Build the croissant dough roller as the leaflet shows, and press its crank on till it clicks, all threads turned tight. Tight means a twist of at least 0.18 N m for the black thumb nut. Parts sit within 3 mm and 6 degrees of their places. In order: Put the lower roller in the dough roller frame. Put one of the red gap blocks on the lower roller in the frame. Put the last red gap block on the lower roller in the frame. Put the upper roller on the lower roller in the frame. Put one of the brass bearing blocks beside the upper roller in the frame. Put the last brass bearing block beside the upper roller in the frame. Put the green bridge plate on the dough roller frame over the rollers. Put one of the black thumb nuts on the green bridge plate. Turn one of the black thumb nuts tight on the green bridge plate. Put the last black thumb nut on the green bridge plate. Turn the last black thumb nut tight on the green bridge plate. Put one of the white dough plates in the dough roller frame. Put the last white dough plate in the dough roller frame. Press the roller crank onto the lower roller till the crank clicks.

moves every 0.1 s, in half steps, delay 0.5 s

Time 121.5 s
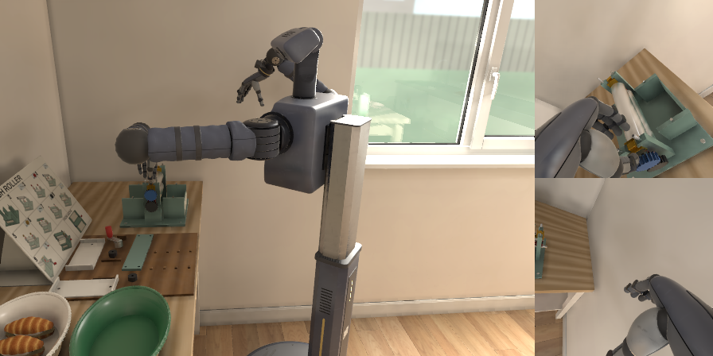C520 R484578699500600500414500551096t515488623i521606624m504606625r487607622l472604602e569574707 L398632608498600500516501401041t515481625i521425626m504425626r487424621l472422610e416574506

L501528457500466498500e513504468
Re498504500 L502532455500466500500e515508470
L502534453500464500500
L500532455500464500500
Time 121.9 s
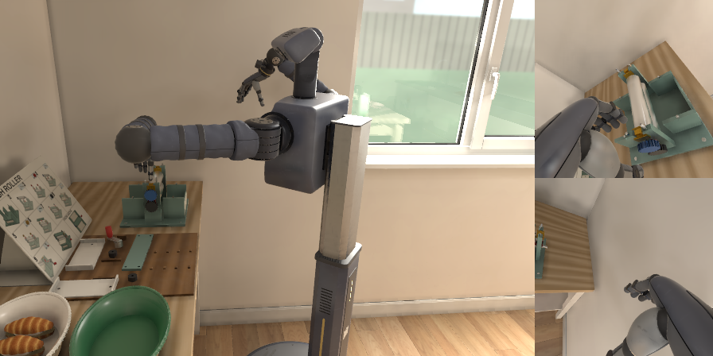C520 R484578699500600500414500551096t515488623i521606624m504606625r487607622l472604602e569574707 L398628599498600501539502408066t515494624i521413626m504412626r487412621l472410609e419572497

L499534457500464500500
L499534457500464500500
L502532455500464500500
L502534455500466500500
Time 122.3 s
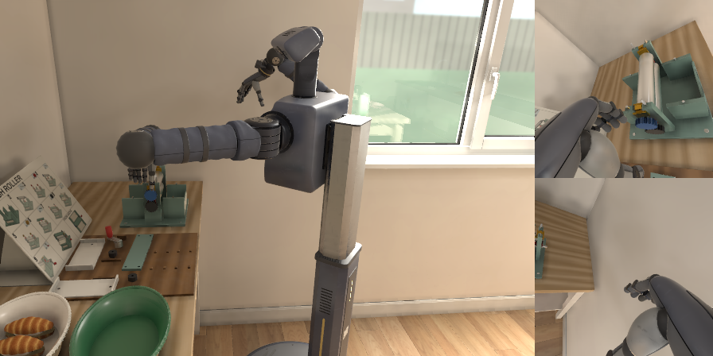C520 R484578699500600500414500551096t515488623i521606624m504606625r487607622l472604602e569574707 L398635589498600501562502422066t515494624i521413626m504412626r487412621l472410609e422574490

L502534455500466500500
L502534455500464500500
L500534455500464500500
L499534457500466500500
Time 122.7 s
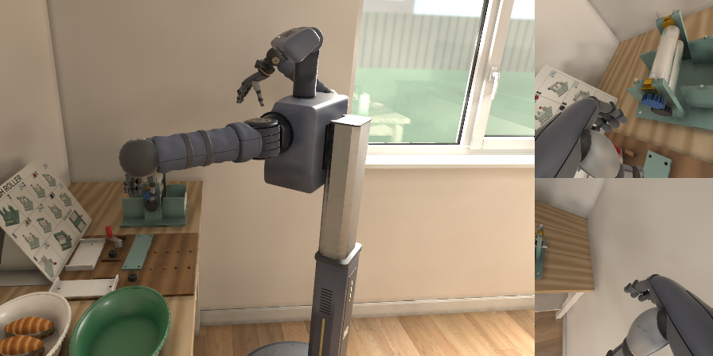C520 R484578699500600500414500551096t515488623i521606624m504606625r487607622l472604602e569574707 L398642580498600501581502442066t515494624i521413626m504412626r487412621l472410609e425577485

L501534457500466500500
L502534455500464500500e503506497
L502534455498464500500
L499532457498466500500
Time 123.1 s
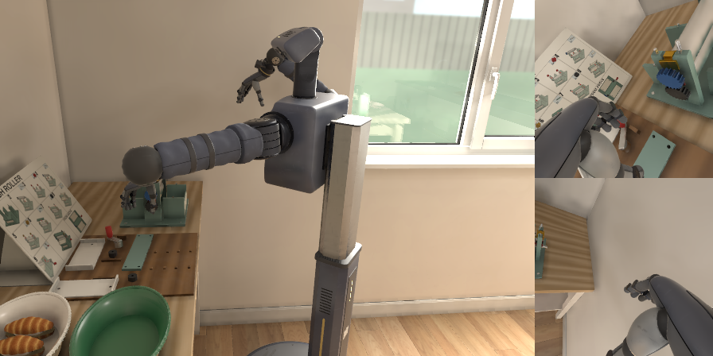C520 R484578699500600500414500551096t515488623i521606624m504606625r487607622l472604602e569574707 L398649570498600501594502465066t515494624i521413626m504412626r487412621l472410609e428580482

L500530465500472500500
L500526473500480500500
L501514486500490500500
hold
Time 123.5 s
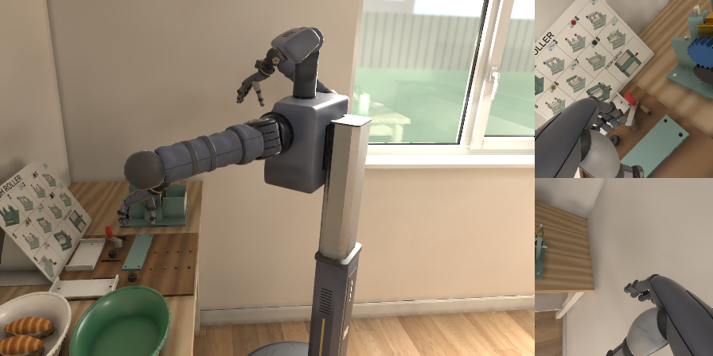C520 R484578699500600500414500551096t515488623i521606624m504606625r487607622l472604602e569574707 L399657560498600500600502491066t515494624i521413626m504412626r487412621l472410609e429582481

hold
hold
Li500499500
L500500500t500504500i501494500m500497500r500507499l501502500
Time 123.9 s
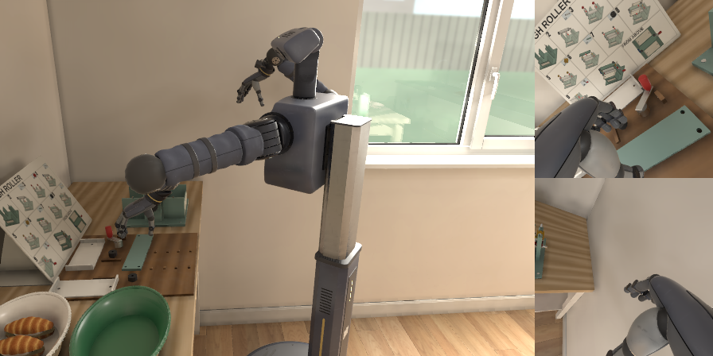C520 R484578699500600500414500551096t515488623i521606624m504606625r487607622l472604602e569574707 L399662554498600500600502507066t515494624i521413626m504412626r487412621l472410609e429585481

Lt500511500i502488500m501491500r501527490l503519502
Lt500516499i502485499m502485500r502545467l506542489
Lt500514499m502485500r502537453l506548463
Li501494498r501516461l503528452
Lr501503481l500507468
Ll500499488
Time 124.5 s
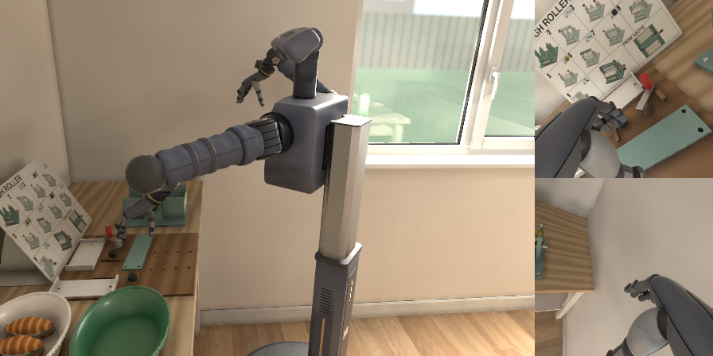C520 R484578699500600500414500551096t515488623i521606624m504606625r487607622l472604602e569574707 L399662554498600500600502507076t515498625i522406626m504409626r488424619l473416610e429585481

Lr500500498
L500504500t500488502i500506500m500508500r500500496l501499496
L500510500t500485502i500510500m500512500
L500514500t500487501m500511499
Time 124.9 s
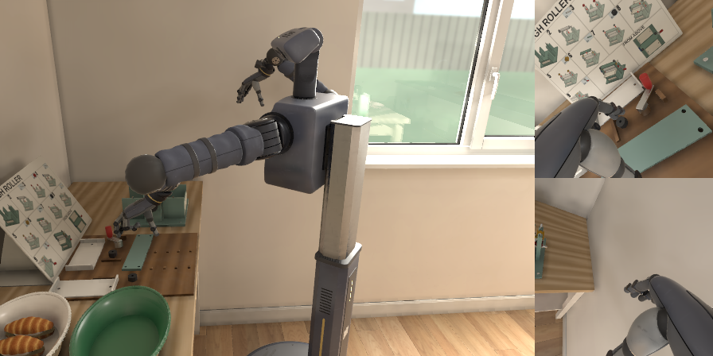C520 R484578699500600500414500551096t515488623i521606624m504606625r487607622l472604602e569574707 L399662554498600500600502507096t515512623i523397625m506394626r490459571l478462565e429585481

L500514500i500508499m500511499
L500514500i500504500m500505500
L500514500t500498498i500503500m500505500
L500514500t500499500i500504500m500505500
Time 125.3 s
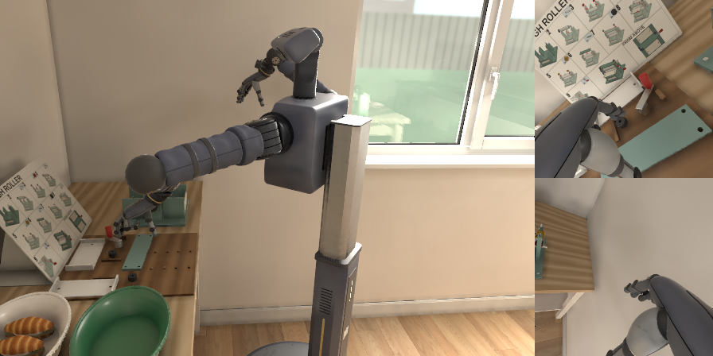C520 R484578699500600500414500551096t515488623i521606624m504606625r487607622l472604602e569574707 L399663554498600500600502507085t515504624i523405626m506401626r490460567l479461560e429585481

L500514500t500498500i500501500m500502500
L500514500t500494500i500502500m500502500r500500499
L498514500t500499500i501499500m501499500r500499500
L500516500r500499500
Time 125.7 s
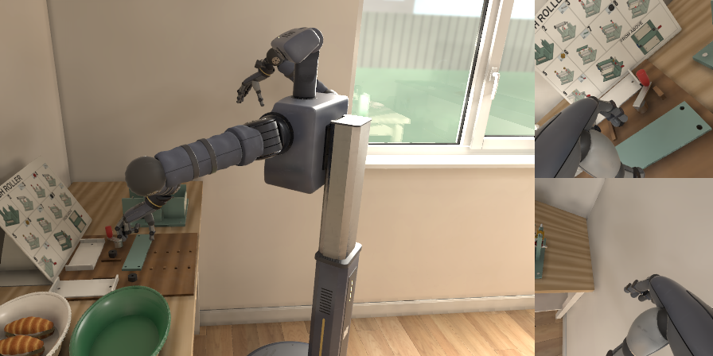C520 R484578699500600500414500551096t515488623i521606624m504606625r487607622l472604602e569574707 L398666554498600500600502507069t515496624i523412626m506411625r490460566l479461560e429586482

L500522500i500499500m500499500r500500501
L500530500t500496500i500505500m500505500
L500534500i500505500
L500526500i500505500m500505500e493504513
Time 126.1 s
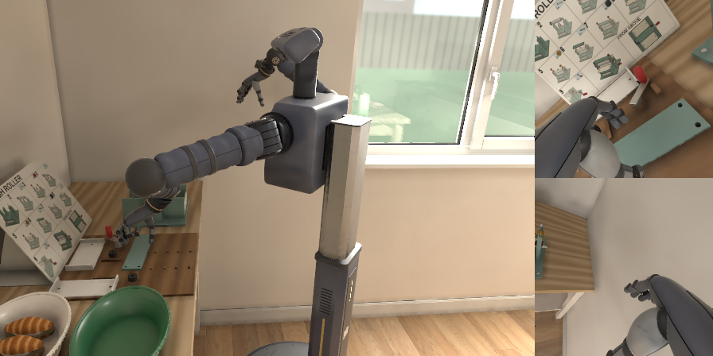C520 R484578699500600500414500551096t515488623i521606624m504606625r487607622l472604602e569574707 L398669554498600500600502507062t515492624i523414625m506414625r490460566l479461560e429588483

L500512500t500496500i500505500m500505500e496502507
Lt500496500i499500500m500500501e500502502
Lt501500500i500501500m500500501
Lt501494500i500503500m500503500r500500498l500500499
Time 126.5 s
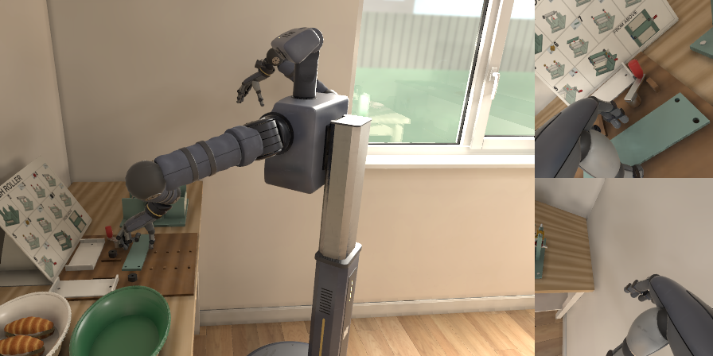C520 R484578699500600500414500551096t515488623i521606624m504606625r487607622l472604602e569574707 L398675554498600500600502507060t515491625i524416625m506416625r490460567l479461560e428589484

Lt501487499i500507499m500508498r500500497l500500497
Lt502482498i499509499m500509497r500500497l501500497
L500504498500500500500r500500497
Lt502481498i499509499m499509498r500500497l501499497
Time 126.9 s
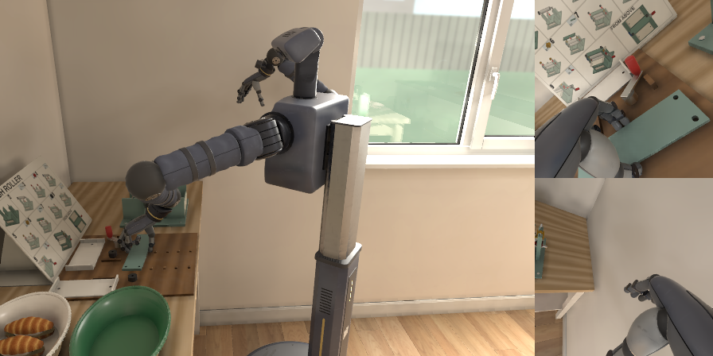C520 R484578699500600500414500551096t515488623i521606624m504606625r487607622l472604602e569574707 L398677554498600500600502507056t514490624i524419626m506419626r490460566l479461559e427590485

Lr500500497
L500494500t501481498r500500497l500500498
L500476500r500500497l500500498
L498448510
L498426526t501488497i500507499m500507499r500499498l500499498
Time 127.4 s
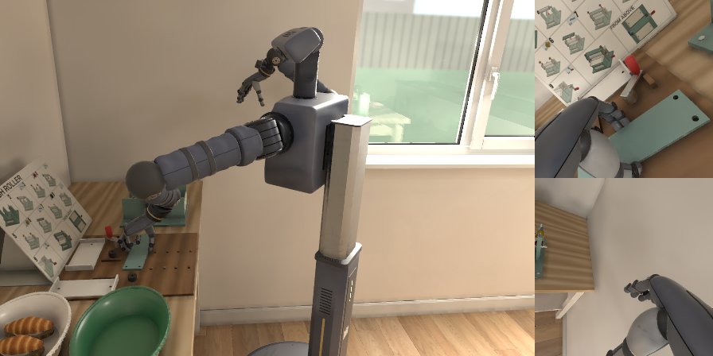C520 R484578699500600500414500551096t515488623i521606624m504606625r487607622l472604602e569574707 L398677554499600500600501507053t515488624i523420625m506420625r490460562l479461556e428590485

L499414541t501492498i500508499m500507499
L498410547t499505502i501499501m501499502r500500508l500501507e481470522
L497442530t499505503i501500501m501500502
Lt499504502i501501501m500501502
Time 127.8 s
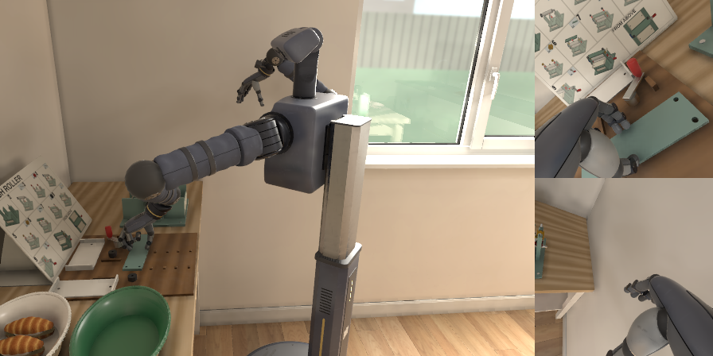C520 R484578699500600500414500551096t515488623i521606624m504606625r487607622l472604602e569574707 L398673555498600500600502507032t515475623i523428624m506428624r490460559l479460553e428589484

L500500498t500498501m500504501
Lt500496500i500503500m500504500
Lt500496500i500504500m500505500
Lt500496500m500505500
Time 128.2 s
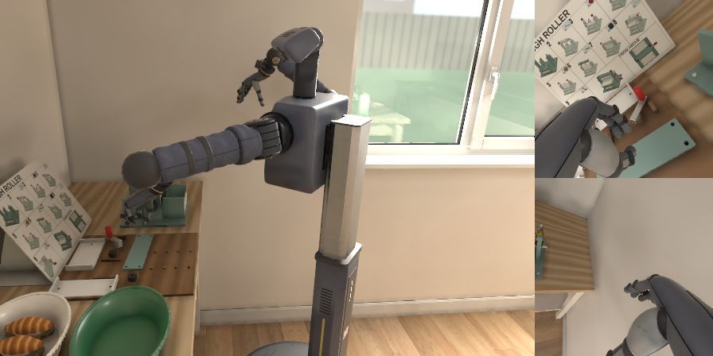C520 R484578699500600500414500551096t515488623i521606624m504606625r487607622l472604602e569574707 L398654563498600500600502507025t515472624i524431625m506431625r490460564l479461558e425583487

L500500502t500497500i500504500m500505500
Lt500497500i500504500m500505500
Lt500496500i500504500m500505500
Li500504500m500505500
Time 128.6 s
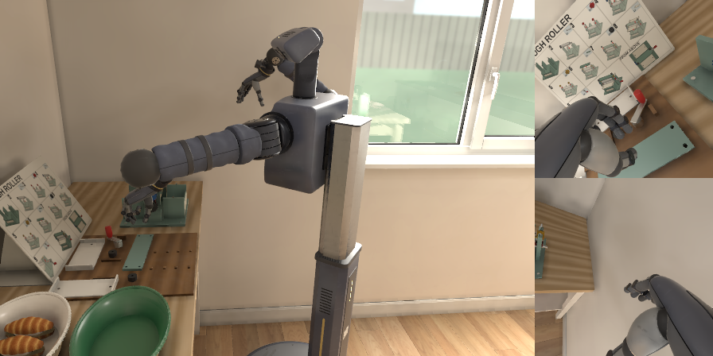C520 R484578699500600500414500551096t515488623i521606624m504606625r487607622l472604602e569574707 L398654563498600500600502507018t515469624i524436625m506436625r490460566l479461559e425583487

Lt500496500i500504500m500505500
Lt500496500i500504500m500505500
Lt499502500i500499500m500497500
L501506496t499513500i500488500m500485500
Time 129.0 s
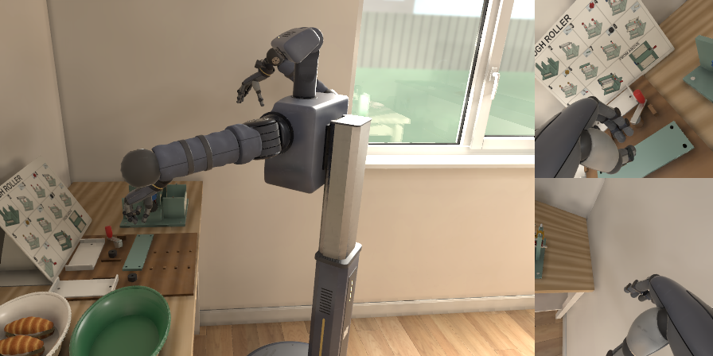C520 R484578699500600500414500551096t515488623i521606624m504606625r487607622l472604602e569574707 L398654563498600500600502507008t515465624i524441625m506443625r490460566l479461559e425583487

L502512492t500521500i500479500m500477500
L500516490t500526500i500474500m500473500
L500516492t500521500i500479500m500479500
L502514492t500513500
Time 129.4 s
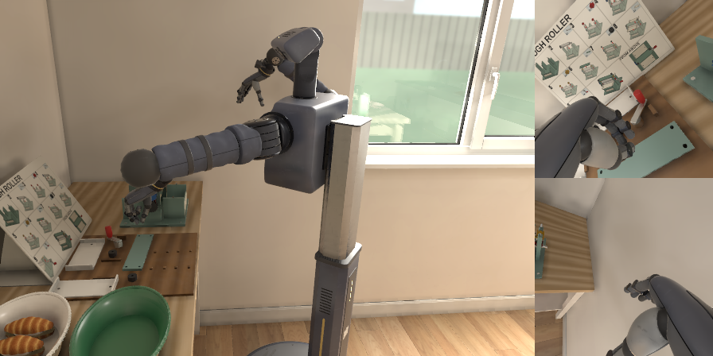C520 R484578699500600500414500551096t515488623i521606624m504606625r487607622l472604602e569574707 L398654563498600500600502507000t516461624i524445625m506448626r490460566l479461559e425583487

L502514492
L500516492
L500516492
L502514492
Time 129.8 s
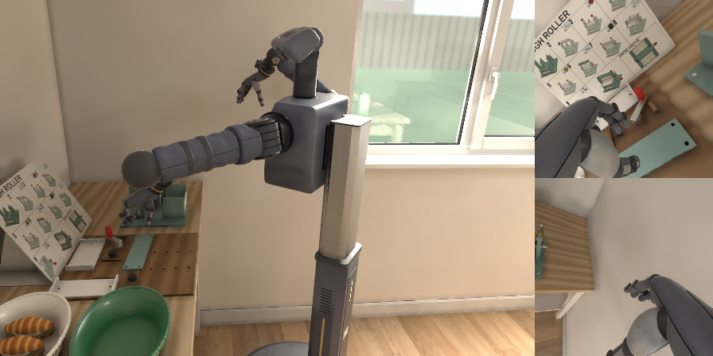C520 R484578699500600500414500551096t515488623i521606624m504606625r487607622l472604602e569574707 L398657561498600500600502507056t515488625i524417625m506417626r490460566l479461559e426584486

L502514490
L500516490
L500516490
L500514492
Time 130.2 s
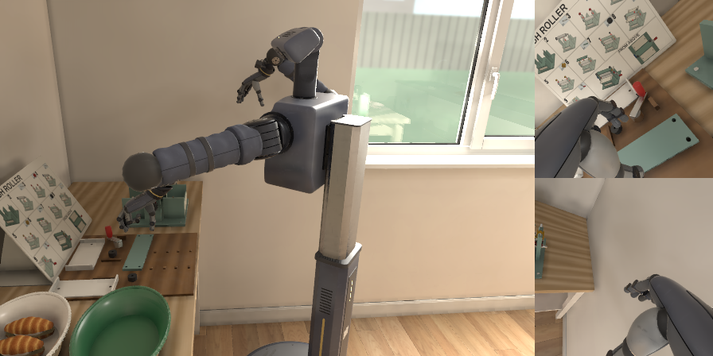C520 R484578699500600500414500551096t515488623i521606624m504606625r487607622l472604602e569574707 L398661560498600500600502507066t515494625i524413625m506413626r490460566l479461559e426585485

L502514492
L502516490
L500516490
L500514492
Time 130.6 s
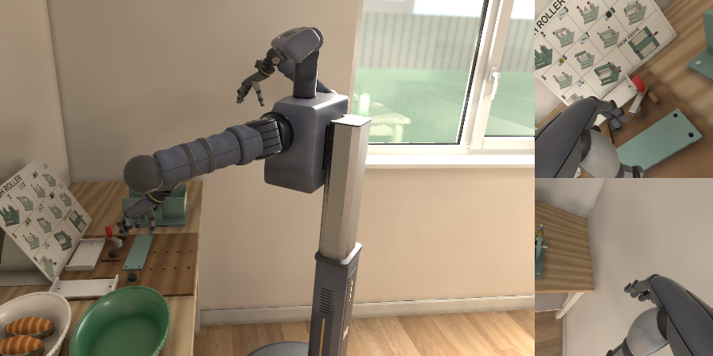C520 R484578699500600500414500551096t515488623i521606624m504606625r487607622l472604602e569574707 L398664558498600500600502507066t515494625i524412625m506413626r490460566l479461559e427586484

L502516492
L502516492
L499516494
L499520496
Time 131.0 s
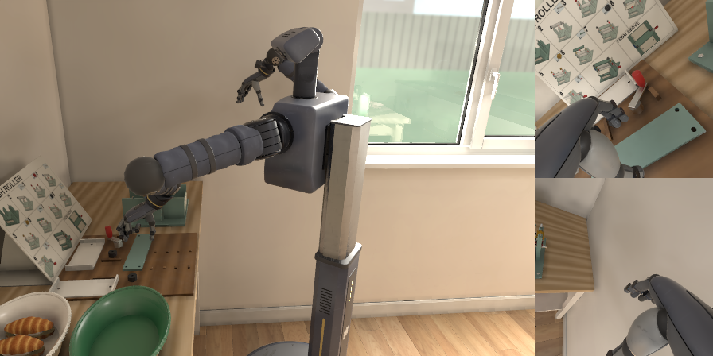C520 R484578699500600500414500551096t515488623i521606624m504606625r487607622l472604602e569574707 L398667556498600500600502507066t515494625i524412625m506413626r490460566l479461559e428587484

L500524498
L502524498e494502509
L500522500e494502509
L498514500
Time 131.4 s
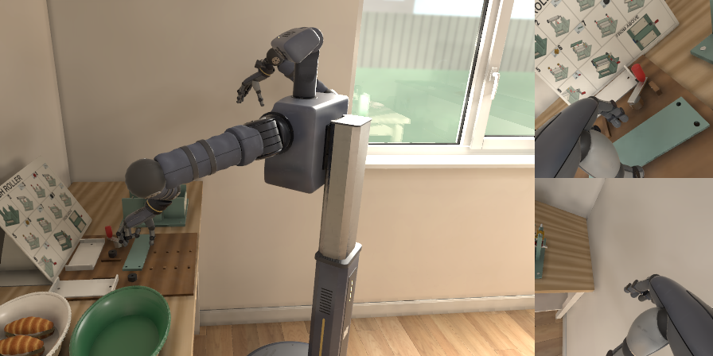C520 R484578699500600500414500551096t515488623i521606624m504606625r487607622l472604602e569574707 L398671554498600500600502507066t515494625i524412625m506413626r490460566l479461559e428588483

hold
L502502500
hold
hold
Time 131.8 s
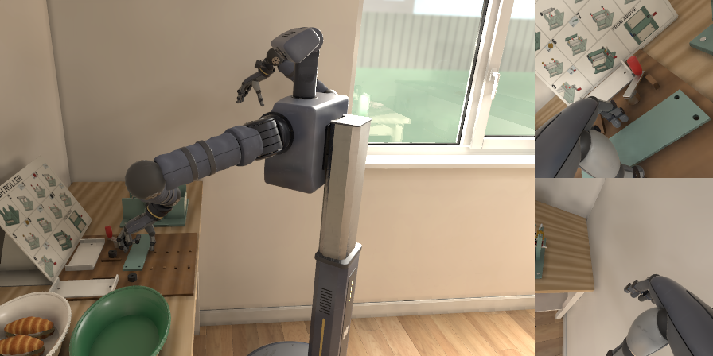C520 R484578699500600500414500551096t515488623i521606624m504606625r487607622l472604602e569574707 L398676554498600500600502507066t515494625i524412625m506413626r490460566l479461559e428589485

hold
L500504500
Lt501501500
hold
L502506498
hold
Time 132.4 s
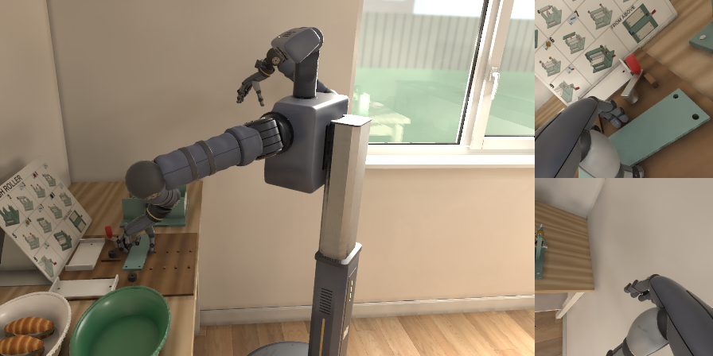C520 R484578699500600500414500551096t515488623i521606624m504606625r487607622l472604602e569574707 L398677554498600500600502507066t514494624i524412625m506413626r490460566l479461559e428590485

hold
Lt501498500i500503500m500503500
Lt501495500i500505500m500505500
Li500505500
L500504500i500505500m500505500
Lt500495500i500505500m500505500
L498506500i499500500m500505500
Lt500495500m500505500
L500506498t501494500i500498500m500506500
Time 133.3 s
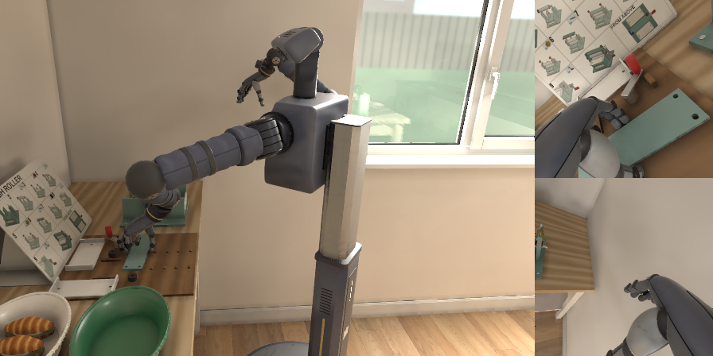C520 R484578699500600500414500551096t515488623i521606624m504606625r487607622l472604602e569574707 L399677554499600500600501507061t515493624i524417625m506416626r490460566l479461559e428590485

Lt501499500i501500500m500501500
Lt501492500i500504500m500503499r500500499l500500499
Lt501484499i499508499m500507498r500500497l500500497
Lt502477498i499510499m500510497l501500497
Lr500500497
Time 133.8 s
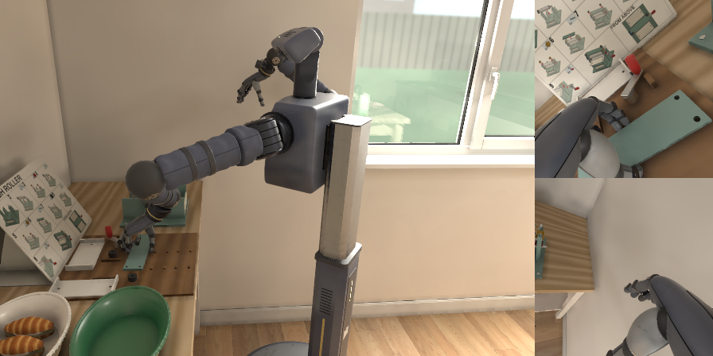C520 R484578699500600500414500551096t515488623i521606624m504606625r487607622l472604602e569574707 L398677554498600500600502507057t514492624i524418625m506421626r490460566l479461559e428590485

Lt502477497i500509499m499511497r500500497l501499498
Lm499511498l501499498
Lr500500497l500500498
Lt501477497r500500497l500500498
hold
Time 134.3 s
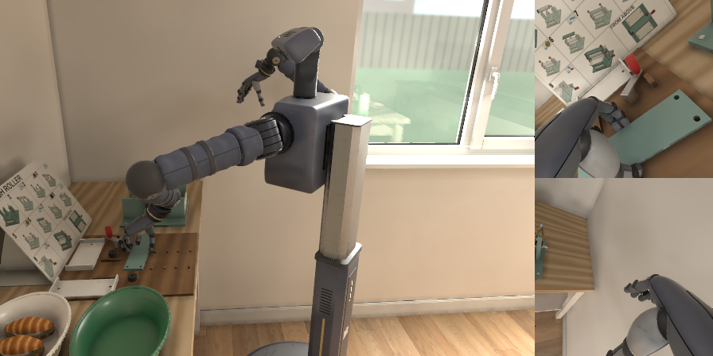C520 R484578699500600500414500551096t515488623i521606624m504606625r487607622l472604602e569574707 L399677554499600500600501507053t515490624i523422625m507422625r490460563l479461557e428590485

Lr500499497l500499498
hold
hold
L497506497500498502500i499508499r499499499l500499499
L492506498
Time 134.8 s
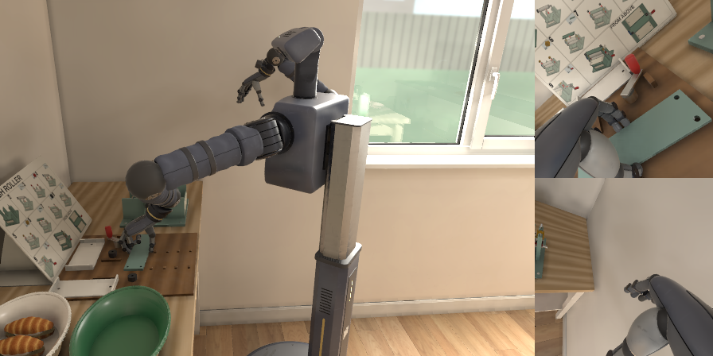C520 R484578699500600500414500551096t515488623i521606624m504606625r487607622l472604602e569574707 L399677554499600500600501507053t515490624i524422625m506423625r491460559l479460553e428590485

L488506497498498502500
L484504497r500498499
L484504497
L488504497
Lt501486499i500505500m500506499
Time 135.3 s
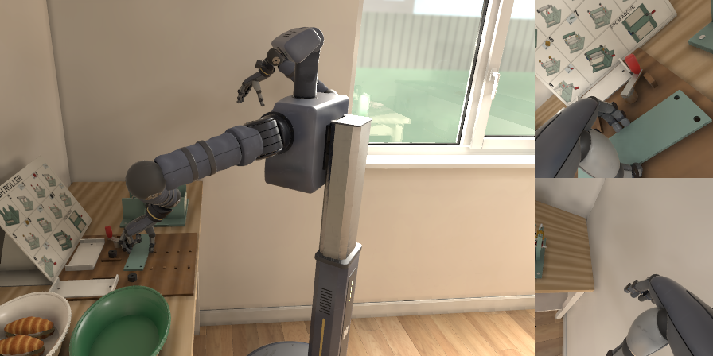C520 R484578699500600500414500551096t515488623i521606624m504606625r487607622l472604602e569574707 L399677554499600500600501508053t514490624i524422625m506423625r490459557l479459551e428590485

L497506497t500498500i500501500m500501500r500501500
L498504498t500501500i500499500m500499500
L500504498500500502500t500502500i500497500m500497500
Lt500503500i500496500m500496500
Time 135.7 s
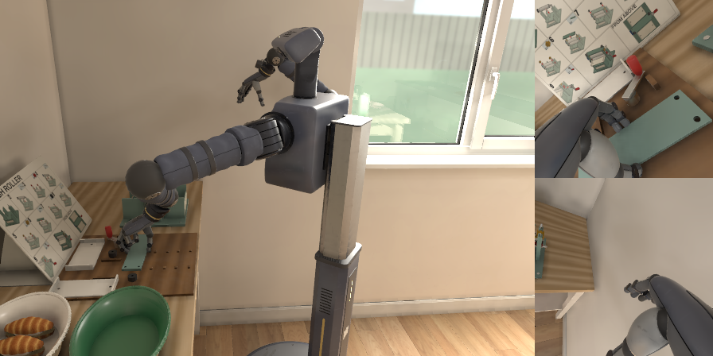C520 R484578699500600500414500551096t515488623i521606624m504606625r487607622l472604602e569574707 L396677554499600500600501508053t514490624i524423625m506423625r490457556l478458551e427590485

Lt500504500i500494500m500493500r500500502l500501501
Lr500501502l501502503
Li500497500r500501505l500502505
Lt501503500
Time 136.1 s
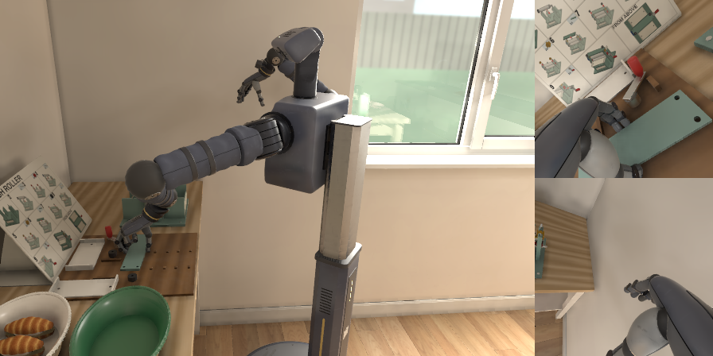C520 R484578699500600500414500551096t515488623i521606624m504606625r487607622l472604602e569574707 L396677554498600500600502508056t514492624i524421625m506421626r490458556l478458551e427590485

L504504499
Lr500500502l501500502
L506504499r500500502
Ll501500502
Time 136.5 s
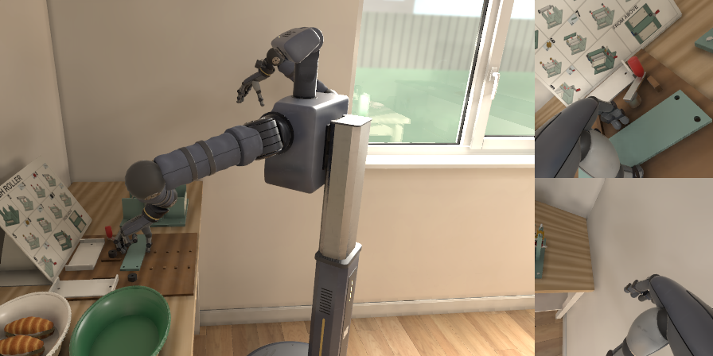C520 R484578699500600500414500551096t515488623i521606624m504606625r487607622l472604602e569574707 L396677554498600500600502508063t514494624i524415625m506414626r490459558l479460553e427590485

Lr500500502l500500502
Lr500500502
hold
Lr500501501
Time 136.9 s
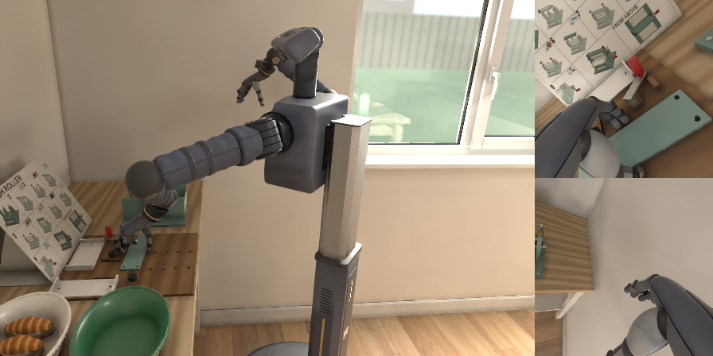C520 R484578699500600500414500551096t515488623i521606624m504606625r487607622l472604602e569574707 L396677554498600500600502508065t515494624i524415625m506414626r490459562l479461557e427590485

Lr500501501
Lt500502501
hold
hold
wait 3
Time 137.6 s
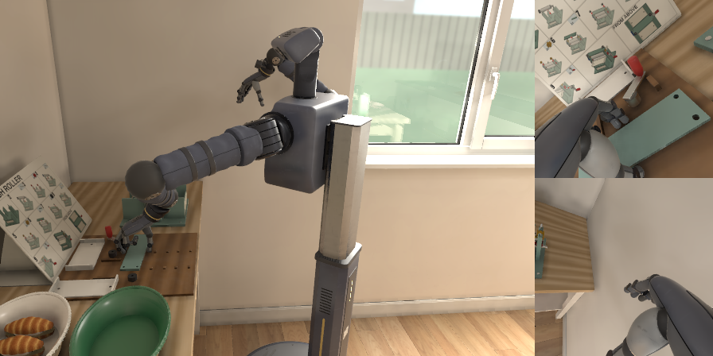C520 R484578699500600500414500551096t515488623i521606624m504606625r487607622l472604602e569574707 L396677554498600500600502508065t515494624i524415625m506414626r490460565l479461559e427590485

L504508501499502496500t501503499
L504506501500502492500
Lt500504499
Lt500496500i500502500m500503500
Lt500485500i499507500m500508499r500500498l500500498
Lt500481500i499510500m500510499r500500497l501500497
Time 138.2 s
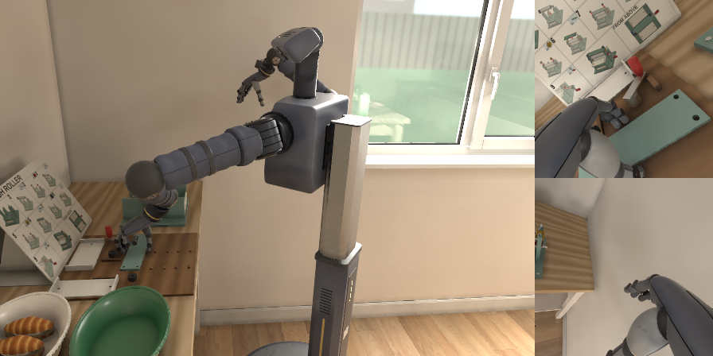C520 R484578699500600500414500551096t515488623i521606624m504606625r487607622l472604602e569574707 L396677554500600500600500508064t515494625i524415625m506414625r490460566l479461559e427589485

Lt501475497i499515499m500514498
Lt501477496i499515498m500513498r500500497l501499497
Lt501476495i499516498m500515497r500500497
Li499516498l500500498
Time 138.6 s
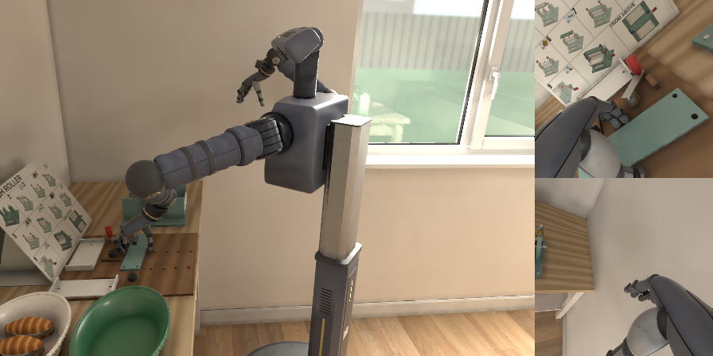C520 R484578699500600500414500551096t515488623i521606624m504606625r487607622l472604602e569574707 L397677554501600500600499508065t516494624i524415625m506414625r490460566l479461559e427589485

L502506500r500500497l500500498
Ll500500498
hold
Lr499499498l500499498
